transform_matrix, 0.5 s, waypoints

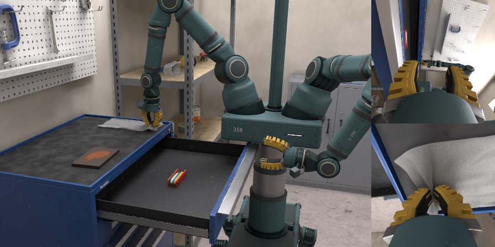R 129 -507 122, 0 0 -100, 3 -100 0, 4. L 413 12 159, 0 -100 9, 0 9 100, 52. Camera 1574 128 604, -91 -30 -29, -32 95 0
right matrix: 1.000 0.028 -0.004 0.129 0.028 -1.000 0.004 -0.507 -0.004 -0.004 -1.000 0.122; gripper: 0.004
left matrix: 1.000 0.002 0.000 0.413 0.000 0.092 -0.996 0.012 -0.002 0.996 0.092 0.159; gripper: 0.052

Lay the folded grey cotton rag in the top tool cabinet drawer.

right matrix: 1.000 0.026 0.003 0.129 0.026 -1.000 0.005 -0.508 0.003 -0.005 -1.000 0.124; gripper: 0.005
left matrix: 1.000 0.001 0.006 0.413 0.005 0.105 -0.994 0.012 -0.002 0.994 0.105 0.159; gripper: 0.050
